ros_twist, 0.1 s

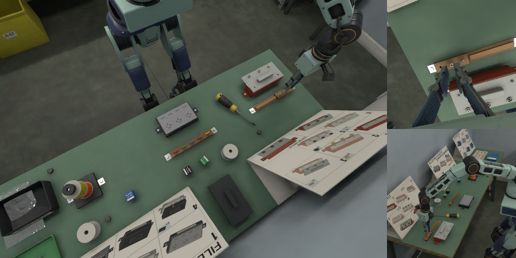R 544 377 62, 0 0 -100, -6 -100 0, 16. Base. Camera 681 -218 701, -26 21 -94, 52 85 5

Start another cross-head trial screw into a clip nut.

twist: {linear: {x: -0.006, y: -0.003, z: -0.011}, angular: {x: -0.01, y: -0.01, z: 0.06}}
gripper: {position: 0.016}
cmd_vel: {linear: {x: 0.000, y: 0.000}, angular: {z: 0.00}}
